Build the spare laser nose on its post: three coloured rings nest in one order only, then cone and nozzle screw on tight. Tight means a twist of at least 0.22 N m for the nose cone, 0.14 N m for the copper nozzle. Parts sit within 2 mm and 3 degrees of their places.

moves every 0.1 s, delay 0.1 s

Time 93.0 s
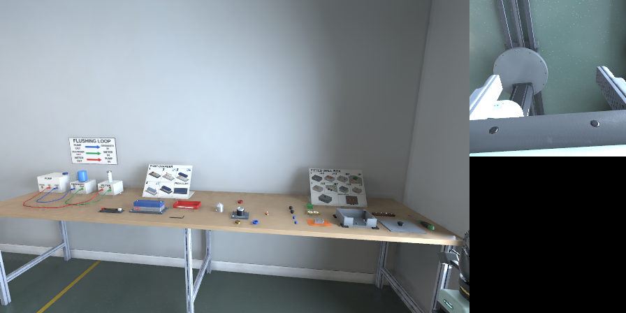C510 R612613331500600500599500489110e553537265 E507510

hold
E501510
E503536
E505569
E507596
E507609
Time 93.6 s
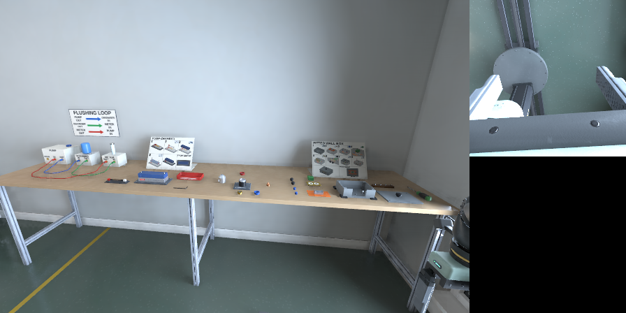C520 R614609329500600500599500487110e554533264 E508520

E507602
E505576
hold
hold
hold
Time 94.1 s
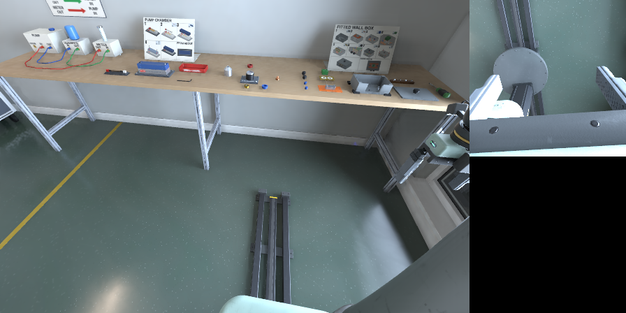C545 R617600328500600500599500484110e555524264 E510545

hold
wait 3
B501500500
B504500500
B510500500
B516500500
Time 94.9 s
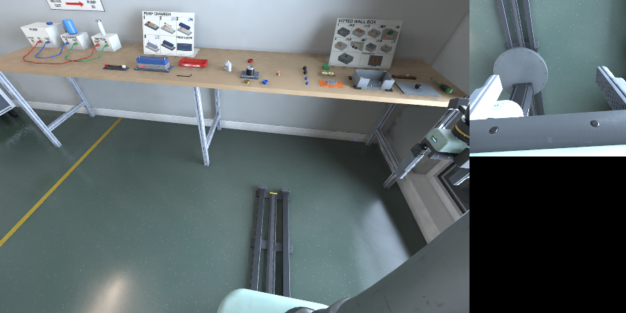C546 R617599328500600500599500484110e555524264 E510546

B522500500
B526500500
B531500500
B536500500
B541501500
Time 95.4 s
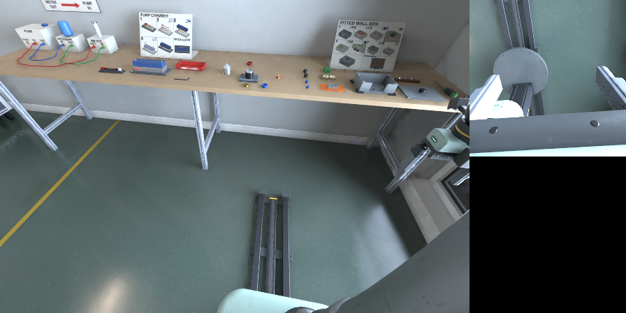C546 R617599328500600500599500484110e555524262 E510546

B546501500
B550500500
B553500500
B557500500
B560500500
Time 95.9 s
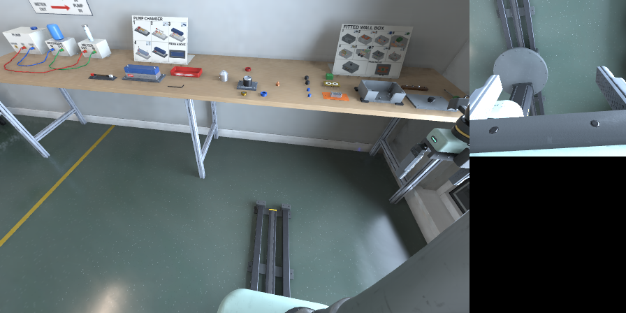C546 R617599328500600500599500484110e555524261 E510546

B563500500
B566501500
B568501500
B570500500
B570500500
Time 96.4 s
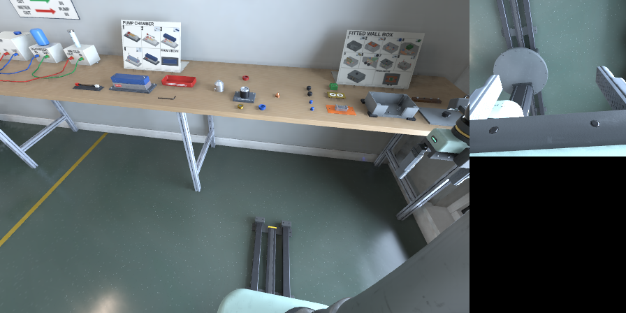C546 R617599328500600500599500484110e554524260 E510546

B572500500
B572500500
B573501500
B572501500
B571500501
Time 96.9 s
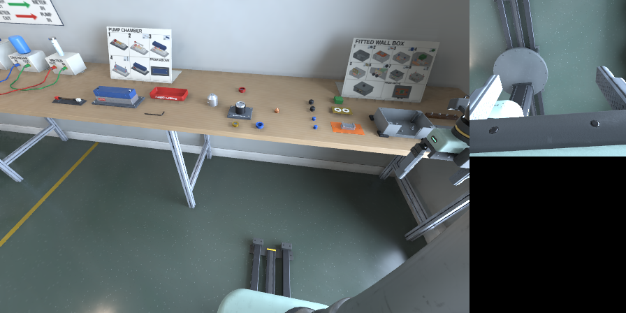C546 R617599328500600500599500484110e555524260 E510546

B570500501
B568500500
B567500500
B564501500
B561501500
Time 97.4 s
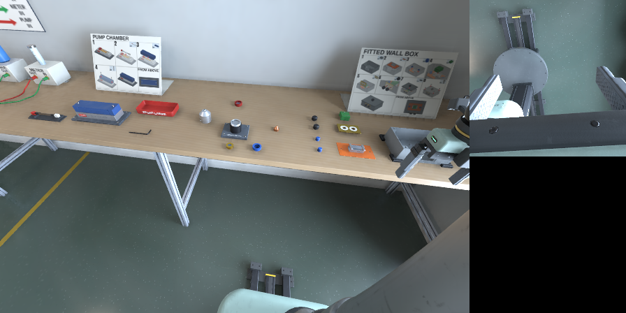C546 R617599328500600500599500484110e554524261 E510546

B558500500
B555500500
B551500500
B546500500
B542500500
